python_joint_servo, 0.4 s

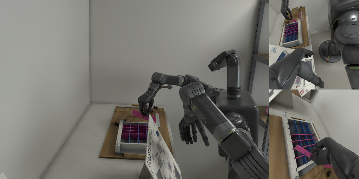R joints 105 51 -82 109 98 -63 2, 482 -126 125, 1 1 -100, 55 84 2, 0, tips 15 39 124, 24 54 125, 6 54 125, -10 43 56, -22 42 51. L joints 80 97 -30 130 142 -106 -5, 178 323 202, -39 16 -91, -42 84 33, 96, tips 15 12 123, 21 -106 124, 4 -106 125, -13 -107 122, -28 -104 102. Torso joints 211. Base. Camera 196 1338 659, 23 -94 -25, -97 -25 4
right.servo_j([1.824, 0.898, -1.437, 1.899, 1.702, -1.104, 0.034])
right.gripper.move(0.000)
right.move_thumb(0.015, 0.039, 0.124)
right.move_index(0.024, 0.054, 0.125)
right.move_middle(0.006, 0.054, 0.125)
right.move_ring(-0.010, 0.043, 0.056)
right.move_little(-0.022, 0.042, 0.051)
left.servo_j([1.394, 1.694, -0.527, 2.271, 2.470, -1.845, -0.091])
left.gripper.move(0.096)
left.move_thumb(0.015, 0.012, 0.123)
left.move_index(0.021, -0.106, 0.124)
left.move_middle(0.004, -0.106, 0.125)
left.move_ring(-0.013, -0.107, 0.122)
left.move_little(-0.028, -0.104, 0.102)
torso.move(0.211)
base.move(0.000, 0.000, 0.000)

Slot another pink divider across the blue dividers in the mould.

right.servo_j([1.772, 0.702, -1.386, 1.780, 1.827, -1.128, -0.236])
right.move_thumb(0.017, 0.052, 0.120)
right.move_index(0.022, 0.047, 0.123)
right.move_middle(0.006, 0.048, 0.122)
left.servo_j([1.394, 1.696, -0.528, 2.272, 2.470, -1.843, -0.092])
